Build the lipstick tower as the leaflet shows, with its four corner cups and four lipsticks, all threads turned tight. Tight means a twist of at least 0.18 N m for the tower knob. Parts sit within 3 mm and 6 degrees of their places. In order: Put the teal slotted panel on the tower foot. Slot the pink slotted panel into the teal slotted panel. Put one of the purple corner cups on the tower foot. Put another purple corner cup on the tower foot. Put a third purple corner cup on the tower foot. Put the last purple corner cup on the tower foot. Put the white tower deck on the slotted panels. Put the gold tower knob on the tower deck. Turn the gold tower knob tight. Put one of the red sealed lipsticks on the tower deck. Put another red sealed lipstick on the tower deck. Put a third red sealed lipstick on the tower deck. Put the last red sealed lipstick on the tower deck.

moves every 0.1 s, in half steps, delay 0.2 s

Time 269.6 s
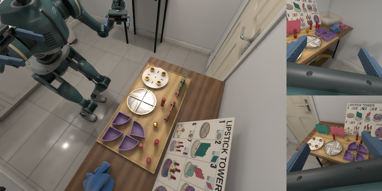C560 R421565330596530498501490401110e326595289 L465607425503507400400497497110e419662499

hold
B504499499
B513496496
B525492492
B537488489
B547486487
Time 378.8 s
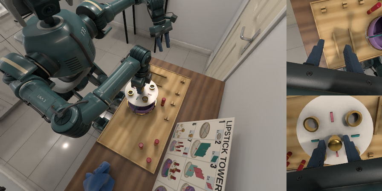C560 R500633339499600500524500597038e452589281 L532620395529588463420501440042e492593484

R500500500500398500500
R500500500500436500500
hold
R500500500498496501500
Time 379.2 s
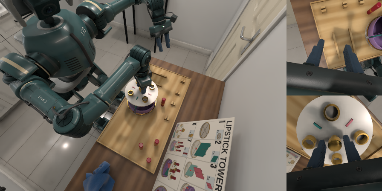C560 R500633339500600500441500581038e452590282 L532620395529588463420501440042e492593484

R500500500500500500463
hold
hold
hold
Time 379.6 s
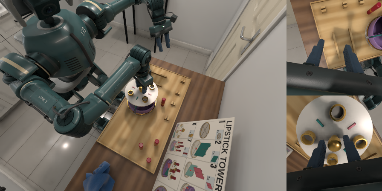C560 R500633339499600499438500578034e452590282 L532620395529588463420501440042e492593484

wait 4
R500502500
hold
hold
R500502500498546501500
R500502500498590501500e498486501
R502502499500606500500
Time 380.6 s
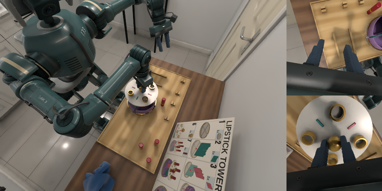C560 R500633339500600500438500579027e452590282 L532620395529588463420501440042e492593484

R502502499500608500500
R502502499500610500500
R502502499500610500500
R500502497500610500500
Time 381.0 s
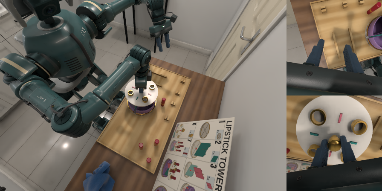C560 R500633339499600499507501600027e452588282 L532620395529588463420501440042e492593484

R500502497498610501500
R502502499498610501500
R502502499498610501500
R500502497500608500500
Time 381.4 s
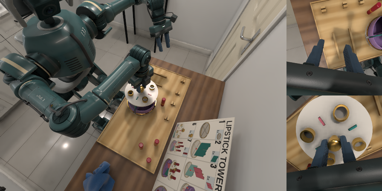C560 R500633339500600500578500563027e452587281 L532620395529588463420501440042e492593484

R500502497500608500500
R499502498498610501500
R500502500498610501500
R499502498498610501500e498484501
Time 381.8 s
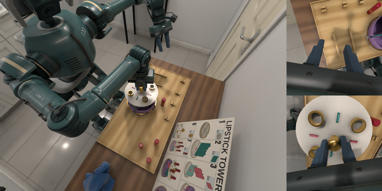C560 R500633339500600500599500486027e451585281 L532620395529588463420501440042e492593484

R499500498500608500500
R499500498500610500500
R500502500501610502500
R500502500501610502500
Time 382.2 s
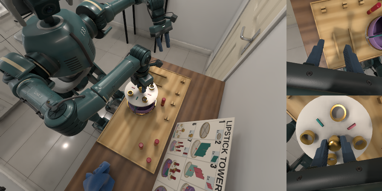C560 R500633339500600499557499418027e451582282 L532620395529588463420501440042e492593485

R500500500500472500500
hold
hold
hold
